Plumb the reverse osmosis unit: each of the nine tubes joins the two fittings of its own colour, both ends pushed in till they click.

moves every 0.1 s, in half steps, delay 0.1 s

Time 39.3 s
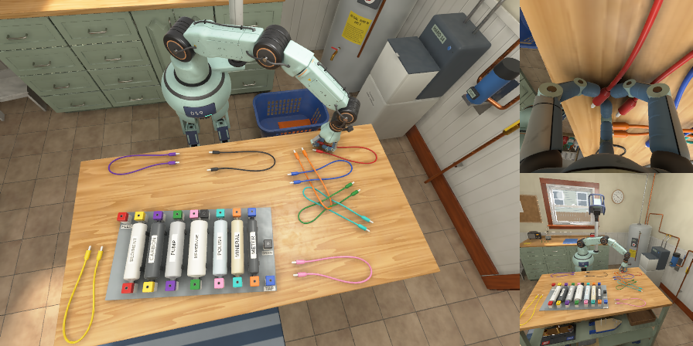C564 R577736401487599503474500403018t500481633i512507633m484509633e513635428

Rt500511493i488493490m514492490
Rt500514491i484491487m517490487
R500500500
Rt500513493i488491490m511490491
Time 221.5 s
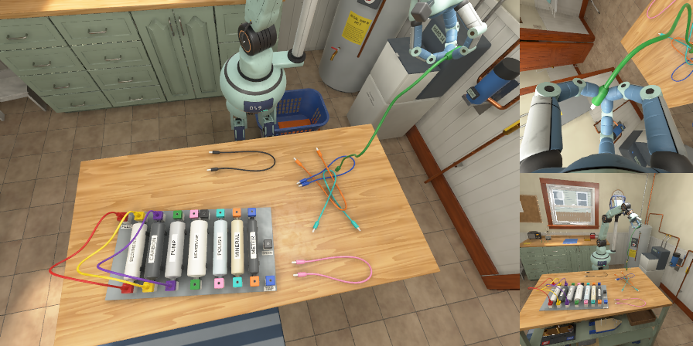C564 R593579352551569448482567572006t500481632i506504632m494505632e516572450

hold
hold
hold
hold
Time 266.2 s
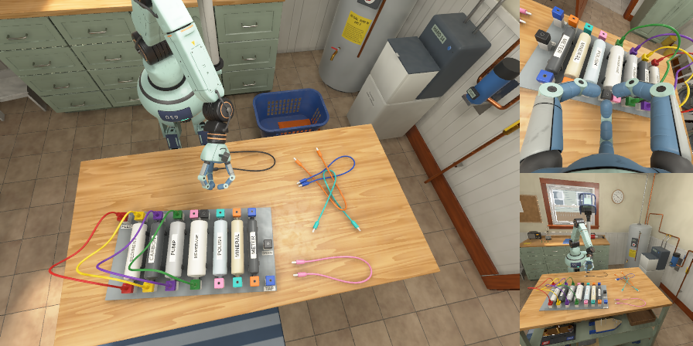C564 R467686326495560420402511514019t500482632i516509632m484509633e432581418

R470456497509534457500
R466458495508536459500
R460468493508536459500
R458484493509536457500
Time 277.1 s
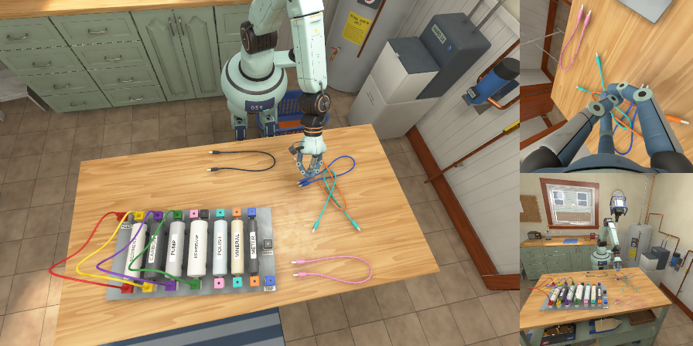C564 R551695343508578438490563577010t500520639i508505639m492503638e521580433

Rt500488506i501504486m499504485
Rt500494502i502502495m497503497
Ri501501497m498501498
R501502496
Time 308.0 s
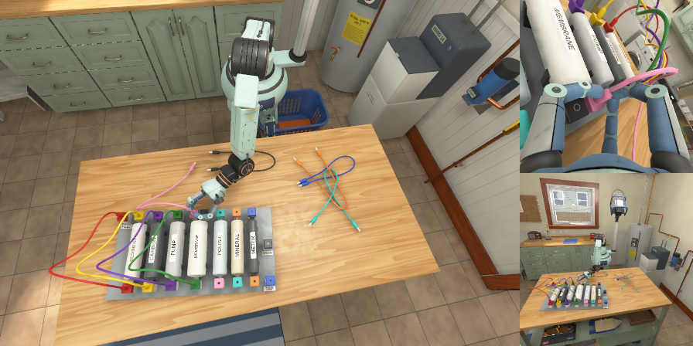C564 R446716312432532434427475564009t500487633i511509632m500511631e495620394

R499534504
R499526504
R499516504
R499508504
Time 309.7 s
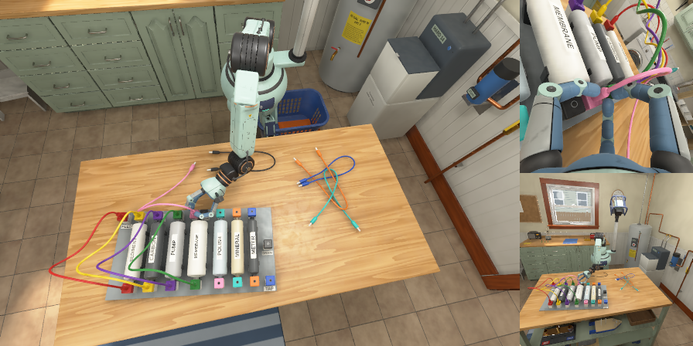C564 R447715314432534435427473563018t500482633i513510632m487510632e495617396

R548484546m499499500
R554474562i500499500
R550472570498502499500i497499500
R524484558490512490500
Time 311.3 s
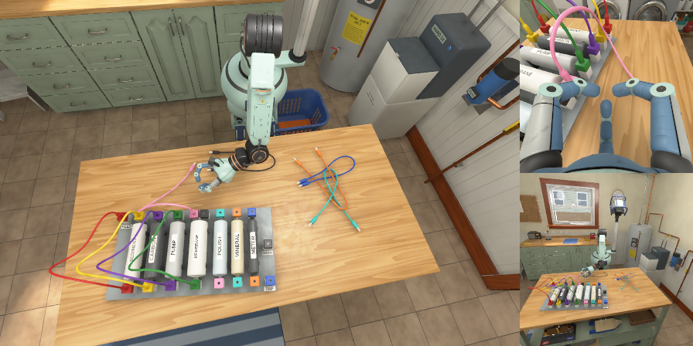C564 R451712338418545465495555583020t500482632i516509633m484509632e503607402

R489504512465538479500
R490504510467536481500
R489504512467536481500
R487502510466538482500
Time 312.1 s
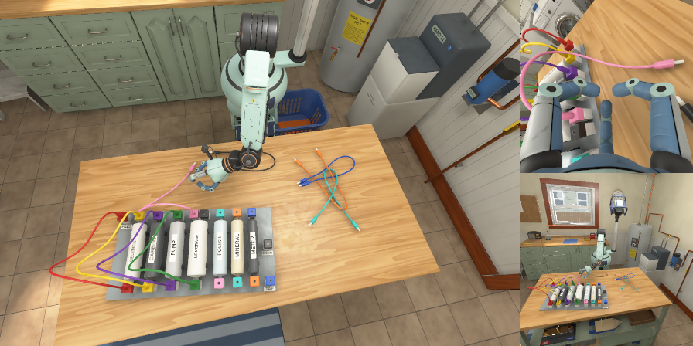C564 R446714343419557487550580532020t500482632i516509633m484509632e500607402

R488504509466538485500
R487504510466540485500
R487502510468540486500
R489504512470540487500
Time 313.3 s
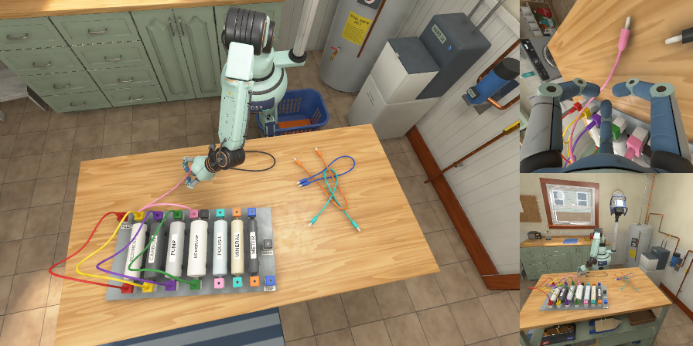C564 R439716349433574507555556438020t500482632i516509633m484509632e492606403

R500500500500500500500
R499500502498504499500
R495502504488518496500
R491502508478534493500
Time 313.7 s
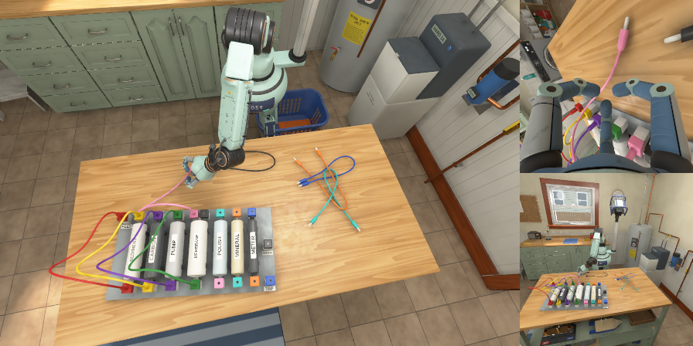C564 R439716350434575508554554435020t500482632i516509633m484509632e492606403

R487502510472544491500
R487504510472546491500
R489504512474546491500
R489504512474546491500
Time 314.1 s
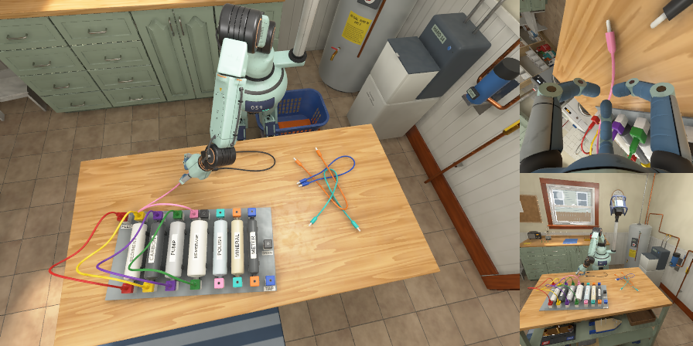C564 R437717352442581512532536412020t500482632i516509633m484509632e489605404

R487502510473548493500
R487504510475548494500
R489504512478548493500
R489504512478548493500
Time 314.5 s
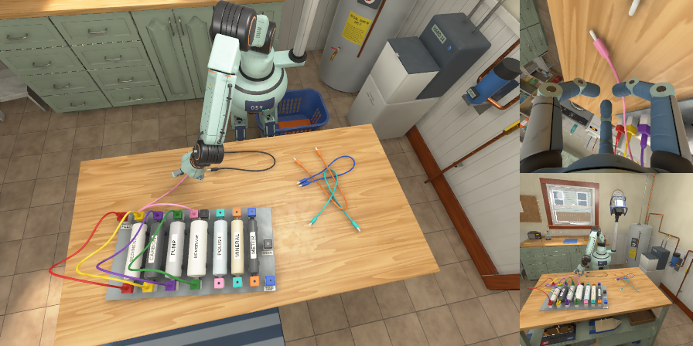C564 R434718355453587516494515401020t500482632i516509633m484509632e483604406

R487502510478548493500
R487502510478548493500
R487504510479550492500
R489504512480550493500
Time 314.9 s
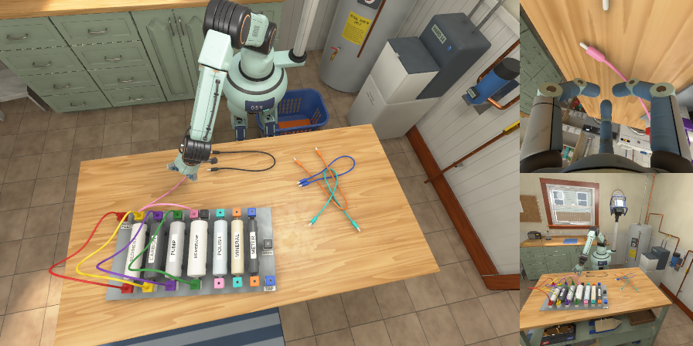C564 R432718357463591516464501407020t500482632i516509633m484509632e480604407

R489504512482550494500
R489504512482550494500
R487504510483552493500
R487504510483550493500
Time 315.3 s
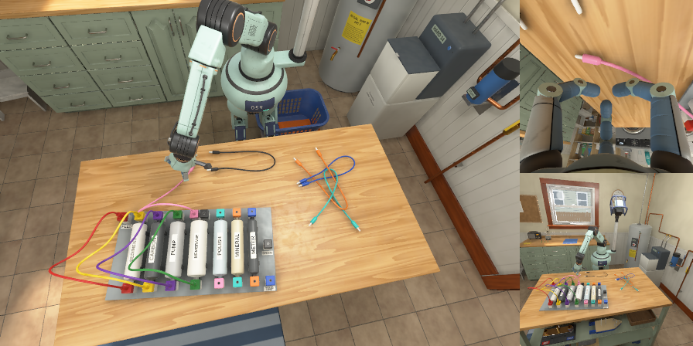C564 R430719359474595515431492428020t500482632i516509633m484509632e476603409

R489504512483550493500
R489502512485552494500
R489502512488550493500
R489504512486550492500
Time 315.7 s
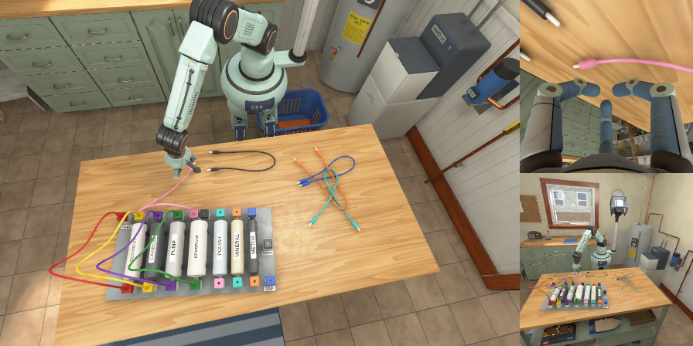C564 R427720362485598511407490464020t500482632i516509633m484509632e470603412

R488504513486552492500
R489504512489552492500
R487504510490552490500
R487504510492550491500
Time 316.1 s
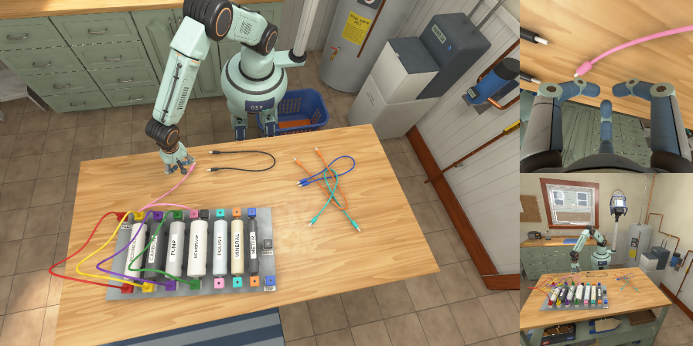C564 R425721364494600507400494499020t500482632i516509633m484509632e467602414

R491502508492538494500
R495502506495526496500
R498500503497514498500
R499500502498506499500
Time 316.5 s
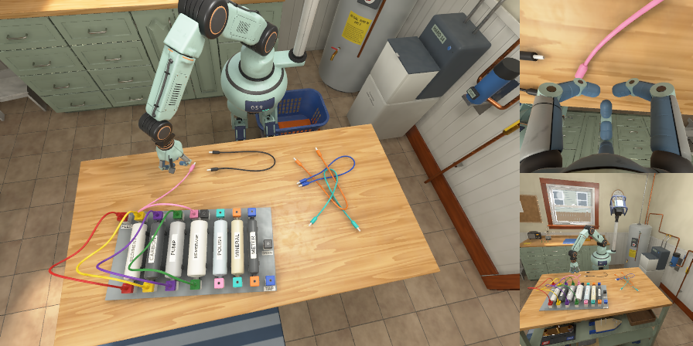C564 R423722365500600503403499525020t500482632i516509633m484509632e464602416

hold
R500500500500502500500
hold
hold
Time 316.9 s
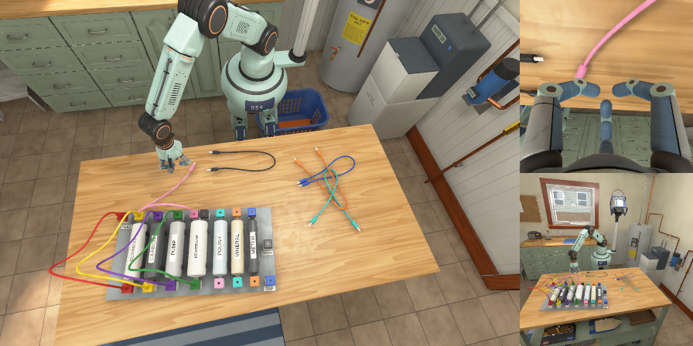C564 R423722365500600502404500527020t500482632i516509633m484509632e464602416

R531512498497504500500t500497500i503502500m497502500
R560526497494510501500
R557536497
R531540498
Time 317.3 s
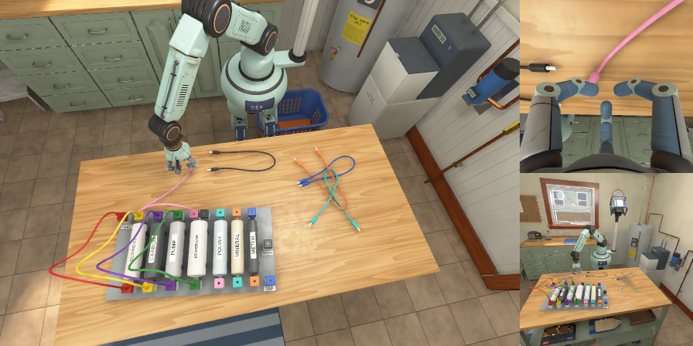C564 R432726365500600500405500532026t500479632i518511633m482510632e467601415

R513532500500502500500
R504514501
hold
hold
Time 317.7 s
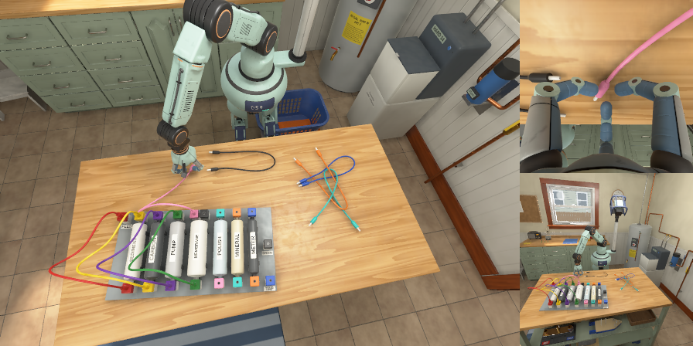C564 R434731365500600500405500533027t500479632i519511633m481511632e467603413

hold
hold
R500502500501500498500
R500508500505498496500
R500510503507498498500
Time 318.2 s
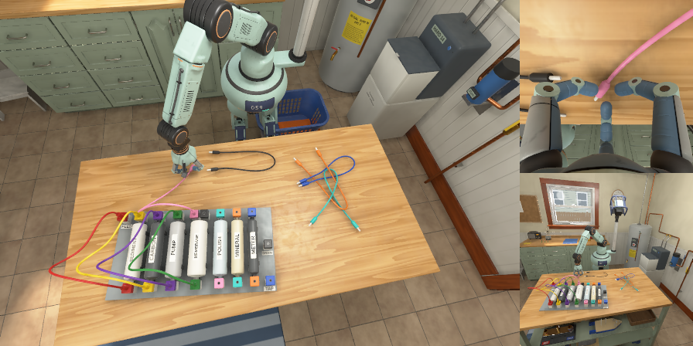C564 R434731365500600500405500533027t500479632i519511633m481511632e467603413

R502510501
R500510500
R500512500501500498500
R500510500
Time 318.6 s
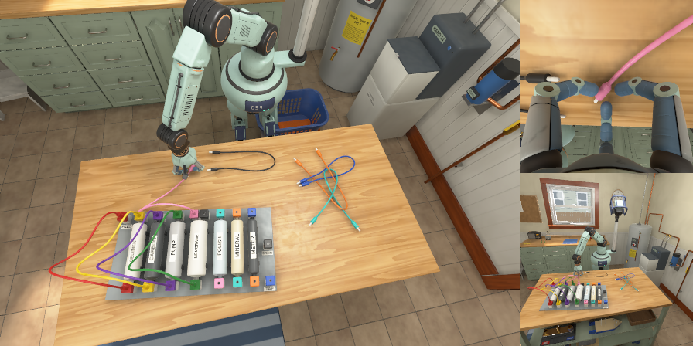C564 R434733365501600503405500532027t500479632i519511633m481511632e466606411

R500508500500500500500
R500506500
R500504500
hold
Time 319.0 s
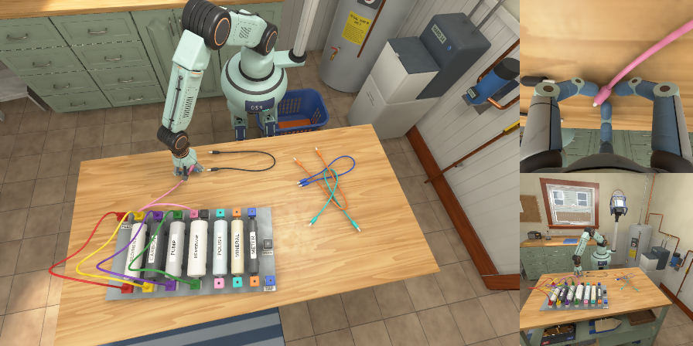C564 R434735365502600503405501532027t500479632i519511633m481511632e466607411

hold
Rt500506500i496498500m504498500
hold
Ri496497500m504498500
Rt500499500i496497500m499500500
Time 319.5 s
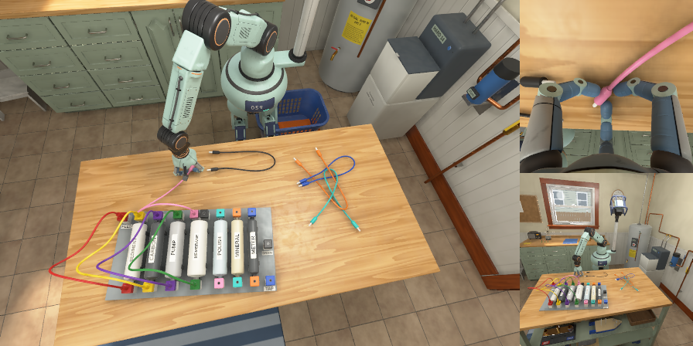C564 R434735365502600503405501532020t500483632i516509633m484510633e466607411

Rt500499499i499499499m501499499
Rt500505497i492496495m508495495
Rt500510494i488493490m513492491
Rt500508496i490494493m510494494
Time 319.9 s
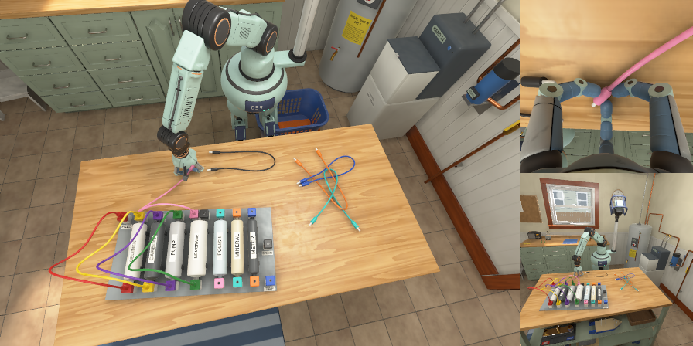C564 R434735365502600503405501532017t500483632i514508632m486508631e466607411

Rt500509495i491494493m509493493
Rt500510495m507493494
Ri491493494
Rt500511494i491493493m506492494
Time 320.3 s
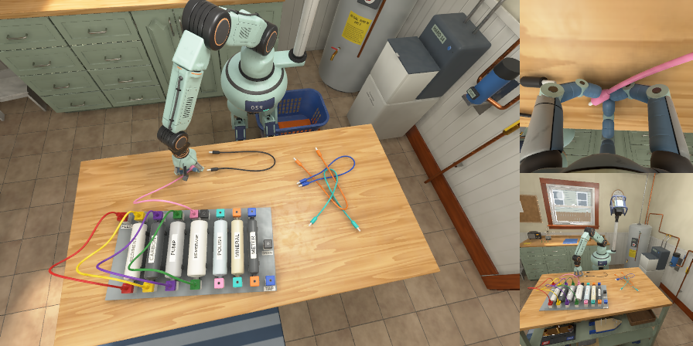C564 R434735365502600503405501532010t500484632i510508630m493509629e466607411

Ri490492493m507491494
Rt500512493i490492492
hold
Ri489491491m507490493
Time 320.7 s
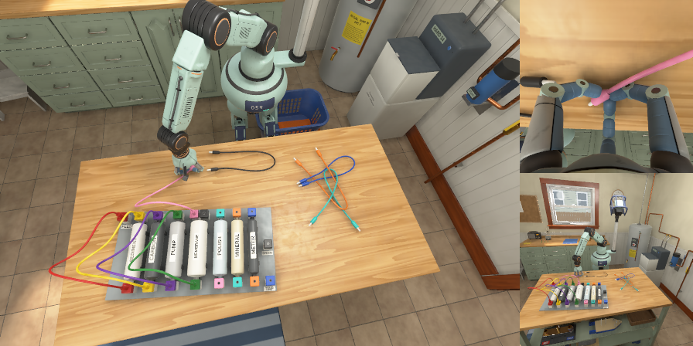C564 R434735365502600503405501532009t500484632i509508630m494509629e466607411

Rt500513493
Rm507490492
Rt500513492i488491490
R500496500t500513492m508489492
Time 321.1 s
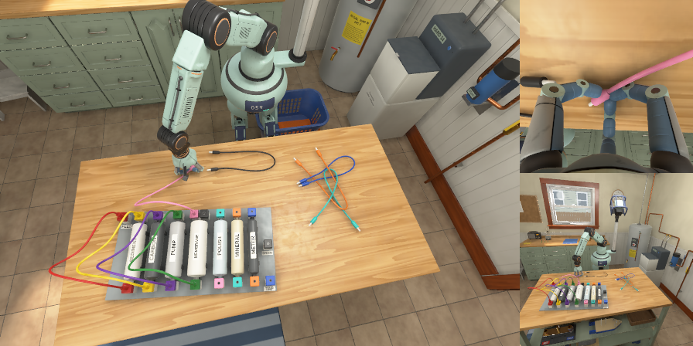C564 R434735365502600503405501532009t500485632i509508631m495509630e466607411

R500490500
R500484500
R500476500
R500468500
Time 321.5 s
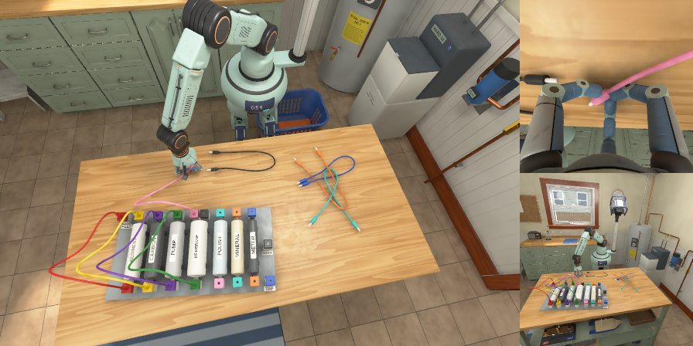C564 R434733365502600503405501532009t500485632i509508631m496509630e466606412

R500466500t500514491i487490489m508489490
R500480500i486490489m508488490
R500494500t500515491m509488490
Ri486490488
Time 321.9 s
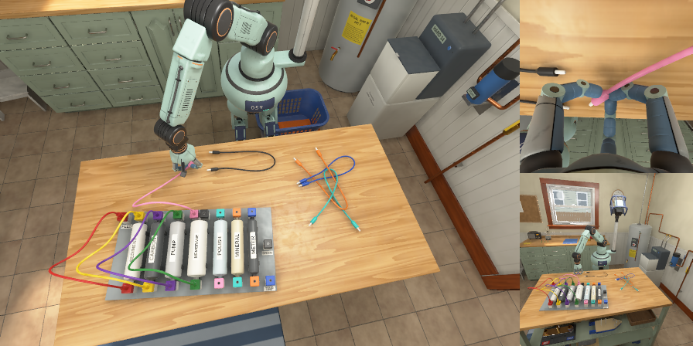C564 R434727365502600503405501532008t500485632i508507631m496510630e468602414

Rm509487489
hold
hold
hold
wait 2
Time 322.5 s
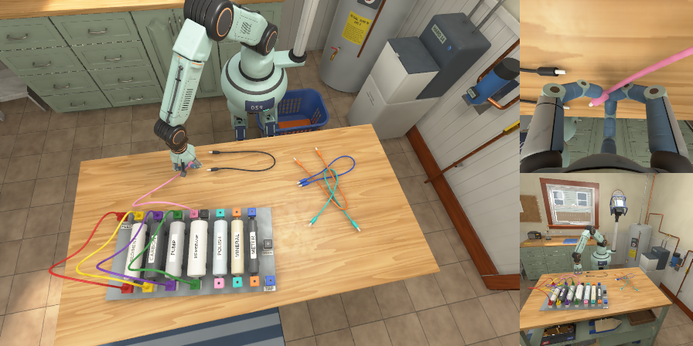C564 R434727365502600503405501532008t500485632i508507631m496510630e468602414

hold
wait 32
R500476500505476504500
R501448498508450509500
R504422495513428512500
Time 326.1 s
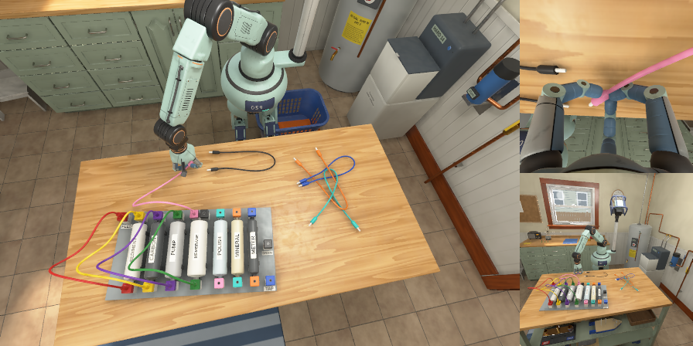C564 R434725365501600505403499525008t500485632i508507631m496510630e468601414

R505410494518414516500
R509406484523408517500
R513406475526410519500
R517408467529408521500
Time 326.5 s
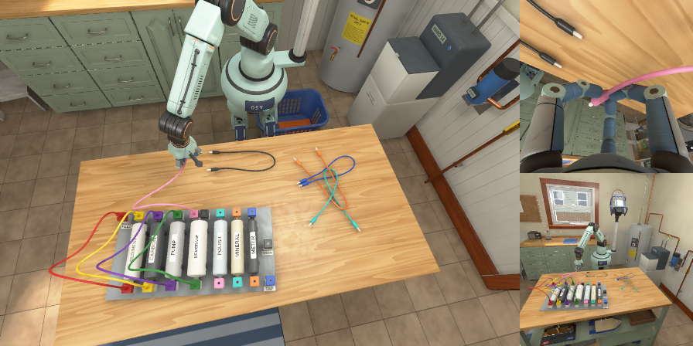C564 R435707364484598512407489465008t500485632i508507631m496510630e477593418

R522412464533410522500
R534422461536414522500
R548428456541416523500
R560442452545418523500
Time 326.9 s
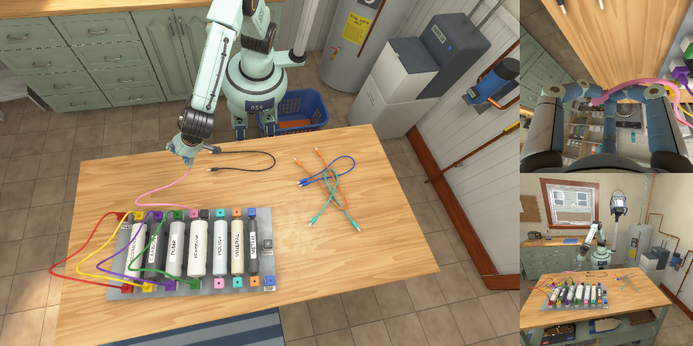C564 R440688356459590515452492413008t500485632i508507631m496510630e488589420

R570456452548420526500
R576468452551422528500
R580472452556424529500
R580474452556430532500
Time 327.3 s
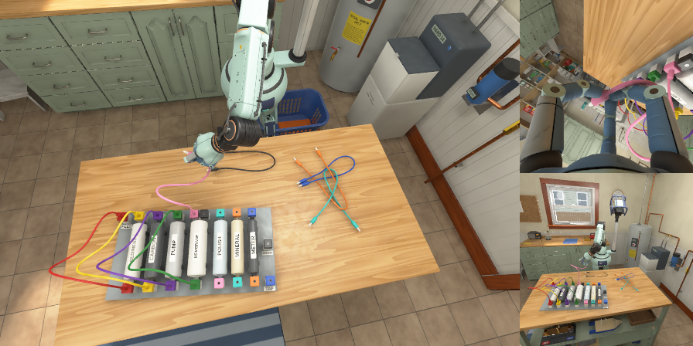C564 R454677346434574511509523403008t500485632i508507631m496510630e500590416

R583474452557432537500
R584472450559438541500
R581472451555444543500
R551484468534466528500
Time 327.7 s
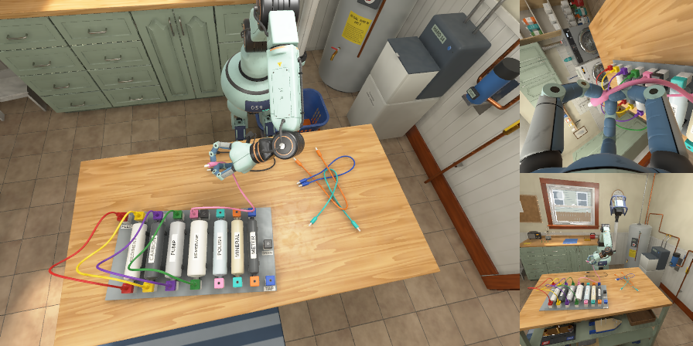C564 R471670336413550499539566436007t500485632i507507631m496510630e513596411

R517496490512488511500
hold
R497502500
hold
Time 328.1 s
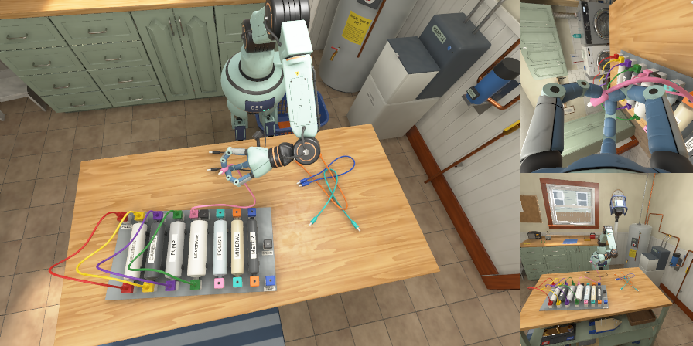C564 R478667332408539492538580453007t500485632i507507631m496510630e518599410

R506498495503498502500
R532486474522482521500
R562472449542464541500
R574464433548458550500
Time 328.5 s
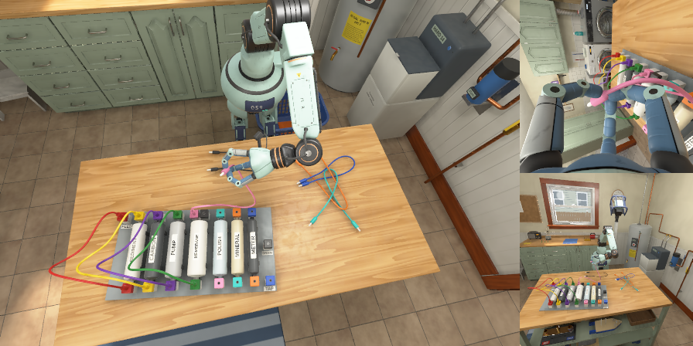C564 R480666329407534489535585460007t500485632i507507631m496510630e520601409

R570460430546458549500
R560456425547460544500
R554454420551464542500
R547452416551466542500
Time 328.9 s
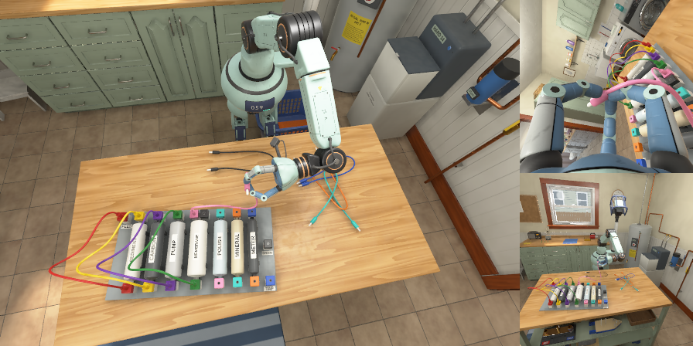C564 R495656314406508467508600500007t500485633i507507631m496510630e528608405

R541450414549466544500
R533450412549466544500
R525456412551466542500
R519474407549466541500
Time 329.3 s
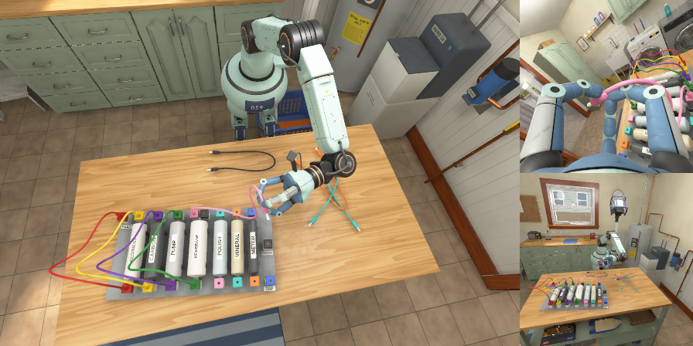C564 R505645295416495445472590534007t500485633i507507631m496510630e529612403

R510498406551464542500
R492540427551464542500
R475576457551464542500
R463598483551464542500
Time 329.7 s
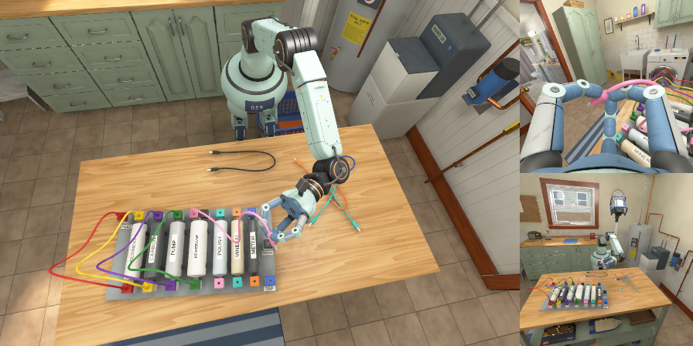C564 R508645276434495425437559551007t500485633i507507631m496510630e526615400

R458602499551466542500
R458604506552466544500
R460602507552466541500
R458600503547470537500
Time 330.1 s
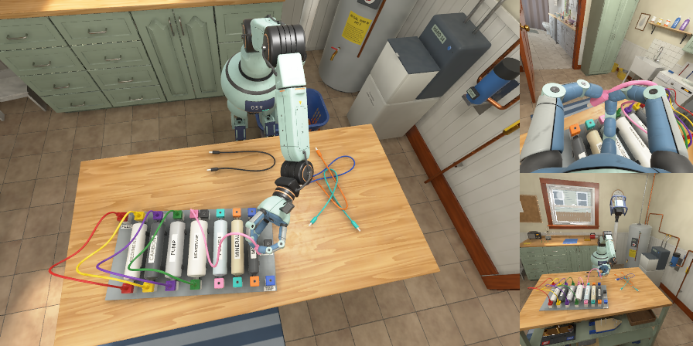C564 R500670274457510410410509543007t500485632i507507631m496510630e514612399

R456594495539476531500
R459578485523486517500
R461560476509494504500
R459550467
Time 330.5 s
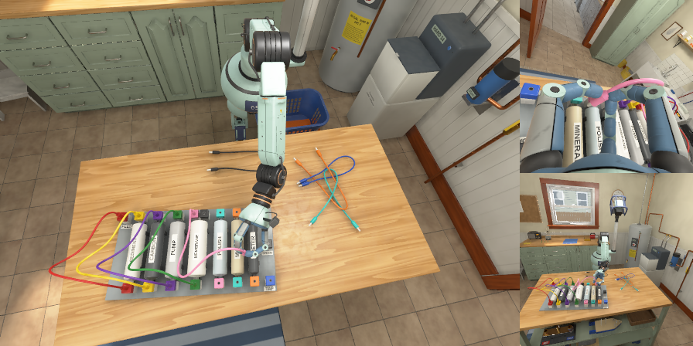C564 R492688273467523408406484529007t500485632i507507631m496510630e508616396

R460544460500500500500
R458542456
R458540456
R457540458
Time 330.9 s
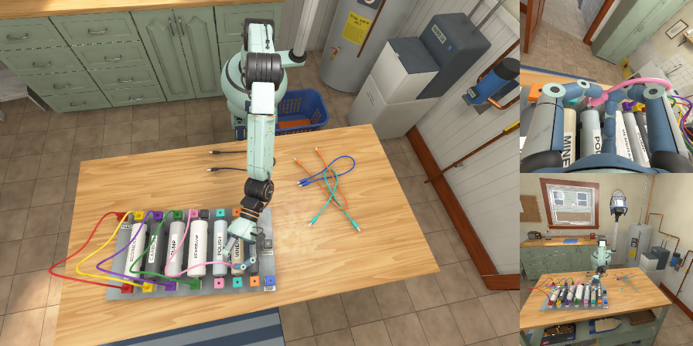C564 R483698265468524408406483529007t500485632i507507631m496510630e503629390

R458540459
R468530466
R481520479
R490510490
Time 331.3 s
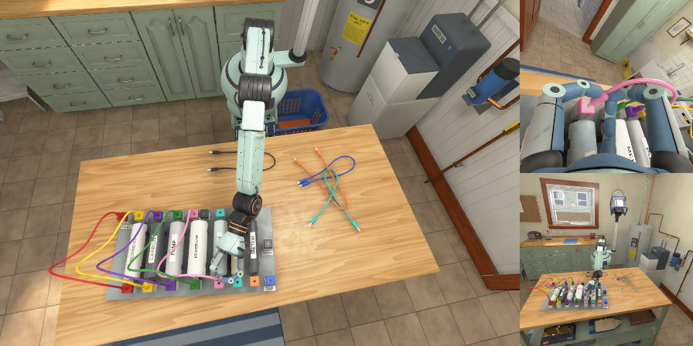C564 R475707255468524408406483529007t500485632i507507631m496510630e498646386

R494506495
hold
hold
hold
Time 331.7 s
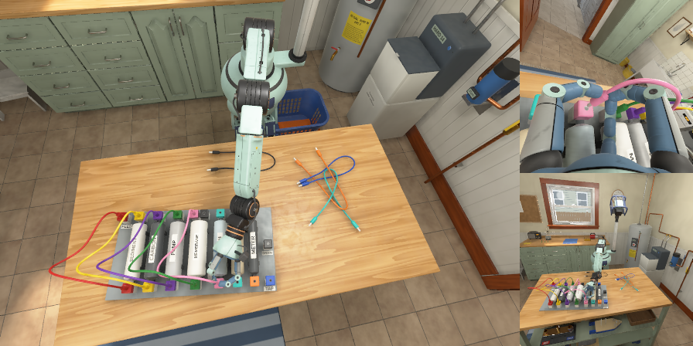C564 R473708254468524408406483529007t500485632i507507631m496510630e498647386

hold
hold
hold
hold
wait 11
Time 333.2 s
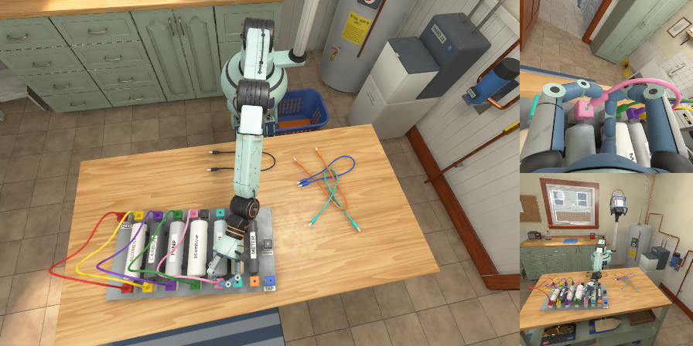C564 R474708254468524408406483529007t500486632i507507631m496510630e498647386

hold
hold
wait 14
R500502500499498504500
R502506501498498509500
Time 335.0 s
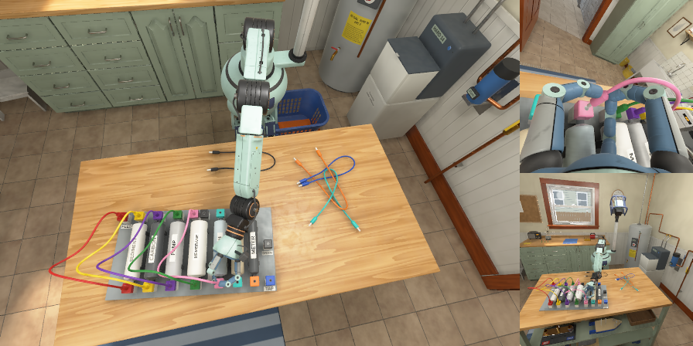C564 R474708254468524408406483529007t500486632i507507631m496510630e498647386

R502508501498498509500
R502506501
R500506500
R500506500
